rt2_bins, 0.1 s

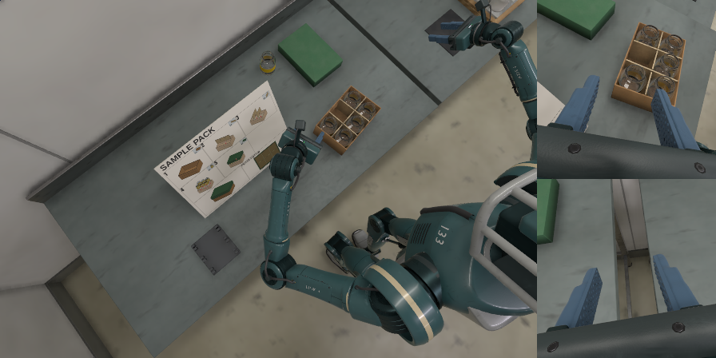R 585 -479 195, 75 14 -65, 21 -98 2, 55. L 522 96 230, 35 -73 -59, -90 -43 1, 55. Base. Camera 305 394 1121, 18 -12 -98, -55 -84 0

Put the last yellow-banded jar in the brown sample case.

0 128 128 128 128 128 128 129 128 128 128 128 128 128 127 132 115 135
